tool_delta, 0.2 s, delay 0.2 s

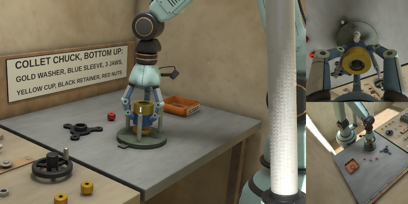R -6 356 1054, 0 100 0, -16 0 -99, 51, tips 0 -33 146, 29 17 146, -29 17 146. Base. Camera 434, 2 29 96, 100 -6 0

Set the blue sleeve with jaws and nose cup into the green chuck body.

R500500507500500500486t500525490i468483483m530481483 B500500500
